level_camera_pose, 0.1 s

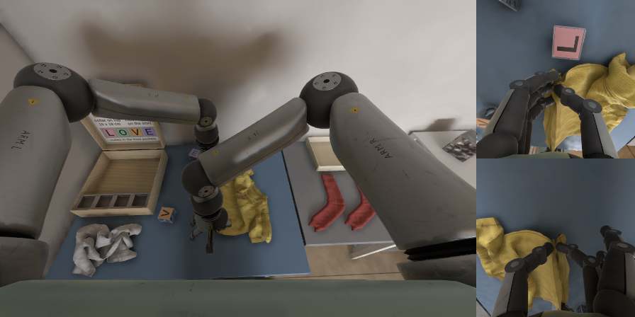R -76 620 182, -1 100 0, -99 -1 -11, 2, tips 0 -12 144, 23 77 145, 0 7 145, -23 78 145. L -103 619 403, -2 100 -1, 99 2 11, 1, tips 0 5 143, 23 -4 145, 0 -13 148, -23 -4 145. Base. Head 0 52. Camera 1508, 0 79 61, 100 0 0
R481655295499600500401499489002t500500500i500500500m500500500r500500500 L474655351498600499599502511001t500500500i500500500m500500500r500500500 B500500500 E500500

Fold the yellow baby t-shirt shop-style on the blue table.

R481654295499600500401499489000t500508496m500487494 L475654351498600499599502511000t500493497m500511496r500501500
